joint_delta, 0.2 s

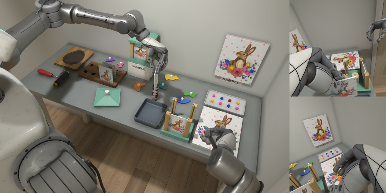R joints 6 39 20 112 -117 70 -139, 572 -328 209, 26 70 -67, 94 -34 0, 30, tips 15 27 134, 25 74 135, 6 74 135, -11 74 131. L joints 80 50 -71 101 101 -46 19, 653 10 273, -26 -27 -93, -63 77 -4, 0, tips 17 -40 135, 26 -54 135, 7 -57 134, -11 -47 60. Torso joints 799. Base. Camera 38 -484 892, 52 48 -71, 69 -72 3

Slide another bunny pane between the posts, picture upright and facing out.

R499499500499501499498500t500500500i500500500m500500500r500500500 L516422512437545470417500t501487495i499502499m500504498r500501500 T501 B500500500
